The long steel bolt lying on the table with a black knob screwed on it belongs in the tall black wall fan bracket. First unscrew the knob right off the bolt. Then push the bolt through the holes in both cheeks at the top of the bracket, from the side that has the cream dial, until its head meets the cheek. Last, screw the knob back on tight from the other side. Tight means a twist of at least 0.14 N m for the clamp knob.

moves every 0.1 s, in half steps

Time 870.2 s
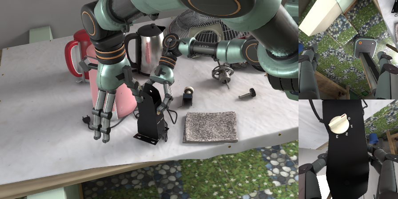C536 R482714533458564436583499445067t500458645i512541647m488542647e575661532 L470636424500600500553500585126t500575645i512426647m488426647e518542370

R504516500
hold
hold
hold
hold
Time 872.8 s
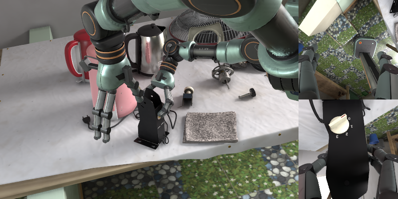C536 R482719534458564436583500444067t500458645i512541647m488542647e574660533 L470636424500600500553500585126t500575645i512426647m488426647e517542370

Rt500512498i500490499m500490499
Rt500499500i500501500m500501500
Rt500498500i500502500m500502500
Rt500498500i500503500m500503500
Rt500497500i500504500m500504500
R504498500t500491500i500509500m500509500
Ri500508500
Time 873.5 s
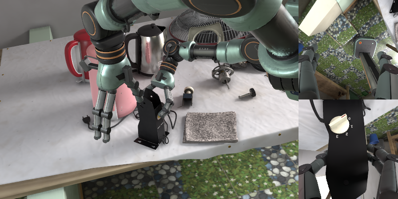C536 R482718534457564436583500444075t500453645i512545647m488545647e574660533 L470636424500600500553500585126t500575645i512426647m488426647e517542370

Rt500494500m500505500
Rt500499500i500502500
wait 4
R503496502
R510486511
R519474523
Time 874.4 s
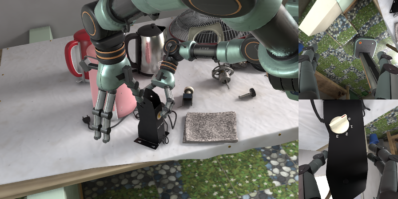C536 R482717535457564436583500445088t500447645i512552647m488552647e574661533 L470636424500600500553500585126t500575645i512426647m488426647e517542370

R529462537
R536450548
R532452543
R525464532
R516480517
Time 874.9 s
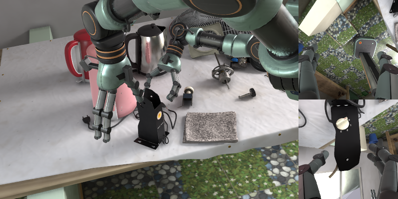C536 R489708544457564436583500444088t500447645i512552647m488552647e580663538 L470636424500600500553500585126t500575645i512426647m488426647e517542370

hold
hold
hold
hold
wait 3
R502498501 L502500501502496501500
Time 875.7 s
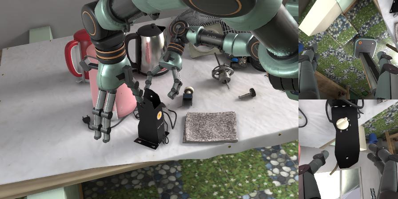C536 R490706546457564436583500444088t500447645i512552647m488552647e581663538 L470636424500600500553500585126t500575645i512426647m488426647e517542370

L501502503503494499500
L501506503503492499500
L499508502504488500500
R503498499 L498510503507484500500
L499510506508482498500
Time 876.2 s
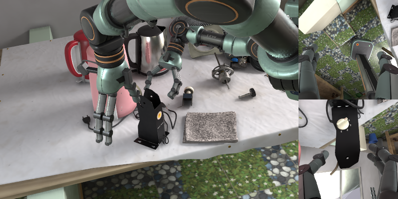C536 R490706546457564436583500444088t500447645i512552647m488552647e581663539 L469638425500600503546497589126t500575645i512426647m488426647e516544368

L497512508508478498500
L496514507508476498500
L495518509509474496500
L496520510509470496500
L495520509512468496500
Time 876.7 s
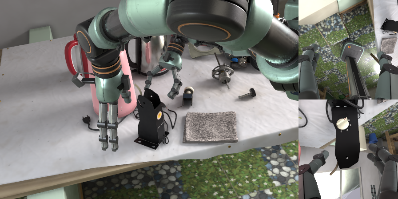C536 R490706546457564436583500444088t500447645i512552647m488552647e581663538 L467643428501599512521488597126t500575645i512426647m488426647e512549366

L494522510513464494500
L494524510511462493500
L495526511512460491500
L495526511515458491500
L495528511516454489500
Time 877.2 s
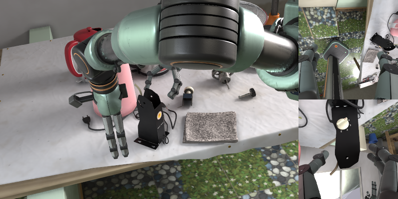C536 R490706546457564436583500444088t500447645i512552647m488552647e581663538 L465651431502597525484475596126t500575645i512426647m488426647e508558360

L494528510516450486500
L494530510517448484500
L495532511516448482500
L494532510517446480500
L494534510518444478500
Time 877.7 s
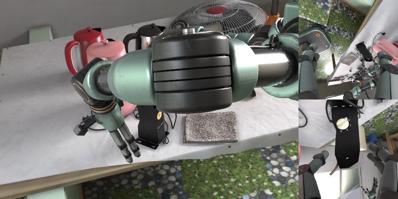C536 R490706546457564436583500444088t500447645i512552647m488552647e581663538 L462660435501591541438469571126t500575645i512426647m488426647e506570354

L495534509517442476500
L497534505517442473500
L497536505519438469500
L498536503520438468500
L497536501520438468500
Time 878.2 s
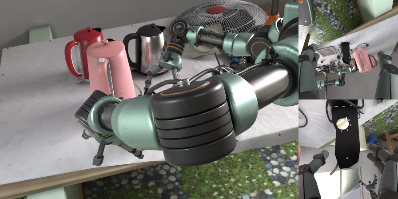C536 R490706546457564436583500444088t500447645i512552647m488552647e581663538 L460670437497583556404482521126t500575645i512426647m488426647e505585348

L497538498522436464500
L498540496523436460500
L498542492525434456500e517560484
L497542489523434455500e528572477
L500546486525434452500e535580477
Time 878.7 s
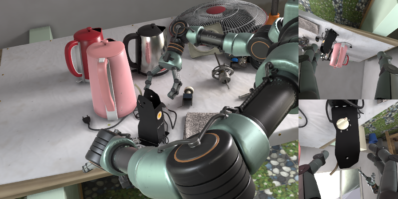C536 R490707546457564436583500444088t500447645i512552647m488552647e581663538 L458681436488572569410522462126t500575645i512426647m488426647e511603341

L503550483527434449500e543586480
L504548482526440450500e547586485
L509550482525446452500
L513552487524454454500
L517552492526458455500
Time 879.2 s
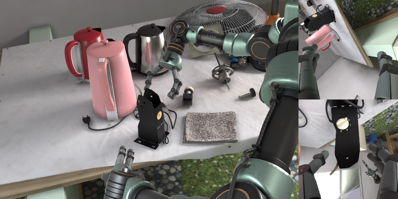C536 R490706546457564436583500444088t500447645i512552647m488552647e581663538 L458694432480562576455563437126t500575645i512426647m488426647e524627338

L522550499525464456500
L526550504524468458500
L530550512525468456500
L534550517525472456500
L539548524526474455500
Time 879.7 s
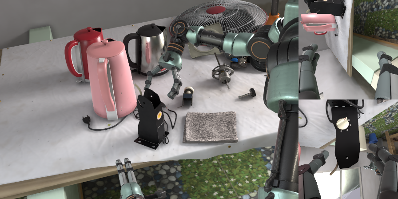C536 R490706546457564436583500444088t500447645i512552647m488552647e581663539 L465710434478551583511586450126t500575645i512426647m488426647e538648344

L539546531525476456500
L541542537525478456500
L546540540525480456500
L547536546524482458500
L547532550523484460500
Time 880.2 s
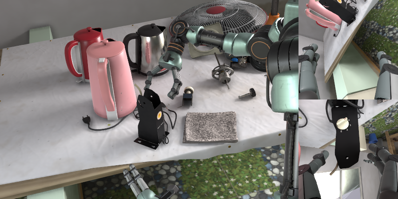C536 R490706546457564436583500444088t500447645i512552647m488552647e581663539 L476722445479539590554581478126t500575645i512426647m488426647e551664356

L549528554524486458500
L548522556523488460500
L546518559523488463500
L548514560523490463500
L546510559522492464500
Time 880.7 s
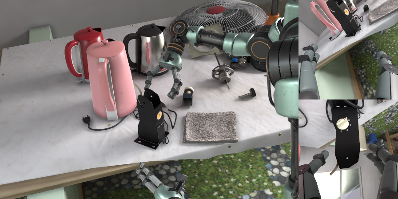C536 R490706546457564436583500444088t500447645i512552647m488552647e581663539 L489728461480526595582557502126t500575645i512426647m488426647e562674372

L544506558520494468500
L540502557519496469500
L538498556519498469500
L537496554518498471500
L534496547517498476500
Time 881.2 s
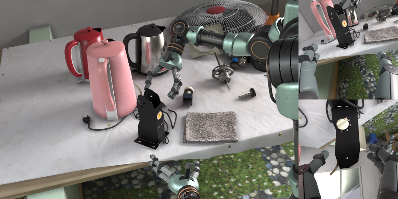C536 R490706546457564436583500444088t500447645i512552647m488552647e581663539 L499728476482514597595529514126t500575645i512426647m488426647e569678386

L533494546516498477500
L528490543513498480500
L525490539512500481500
L522490533511500486500
L522490530511500486500
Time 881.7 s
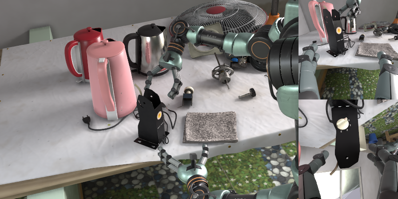C536 R490706546457564436583500444088t500447645i512552647m488552647e581663539 L507726488482504598598509518126t500575645i512426647m488426647e574680396

L516492524507500488500
L512492519505500491500
L510494514504500493500
L509496508505500496500
L505498503
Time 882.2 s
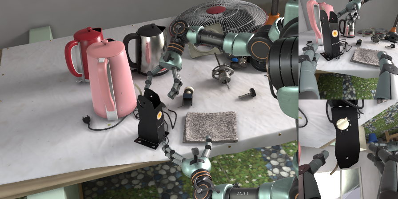C536 R490706546457564436583500444088t500447645i512552647m488552647e581663539 L510725493482500598598500518126t500575645i512426647m488426647e576680400

hold
hold
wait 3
L502496497
hold
hold
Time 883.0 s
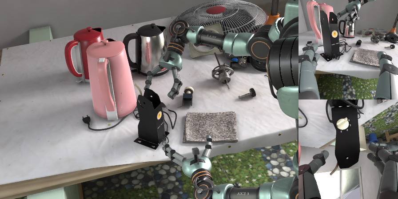C536 R490706546457564436583500444088t500447645i512552647m488552647e581663539 L510724493482500598598500518126t500575645i512426647m488426647e576680400

hold
R523510512504504490500t500509500i500493500m500493500 Lt500492500i500508500m500508500
R549524528507510481500t500513500i500488500m500489500 Lt500488500i500512500m500512500
R573532538509514475500i500488500m500488500 Lt500489500i500512500m500512500
R589536546510518469500i500488500m500488500 Lt500491500i500511500m500511500
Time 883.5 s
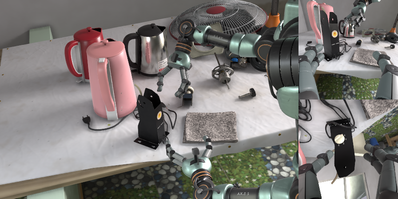C536 R499711551462572442579493439068t500458646i512543647m488543647e586666539 L510724493482500598598500518110t500565646i512437647m488437647e576680400

R598536547514520466500t500503500i500488500m500488500 Lt500493500i500511500m500511500
R601534546515520465500t500503500i500488500m500488500 Lt500494500i500511500m500511500
R600528543515520465500t500511500i500488500m500488500 Lt500494500i500511500m500511500
R601522542517522466500t500512500i500488500m500488500 Lt500494500i500511500m500511500
R607516540519524465500t500512500i500495500m500494500 Lt500493500i500510500m500510500
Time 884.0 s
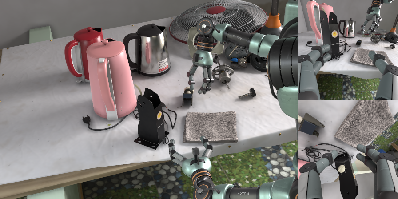C536 R529721566480590461558479421038t500469646i512525647m488524647e604671541 L510724493482500598598500518083t500554646i512454647m488454647e576680400

R607510536521524466500t500510500i500495500m500495500 Lt500492500i500504500m500504500
R607504533523524467500t500508498i500493498m500493498 Lt500491500i500503500m500503500
R609500532524526465500t500503500i500497500m500498500 Lt500495500i500500499m500500499
R607498533524526468500t500507498i500495498m500494498 Lt500496499i500507499m500507499
R608500534526526469500t500513496i500491497m500490497 Lt500500499i500501500m500501500
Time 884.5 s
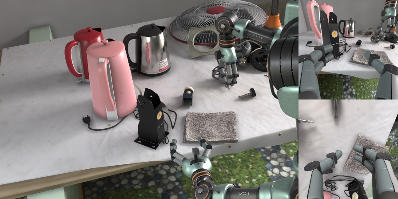C536 R559722576502599485531485406022t500480644i512519646m488518646e623673543 L510724493482500598598500518067t500545646i512460646m488460646e576680400

R597518541521518478500t500500501i500501501m500502501 Lt500497499
R582538546513512487500 Lt500497500
R559544541507506493500i500506502m500507502
R540538534
R520522517
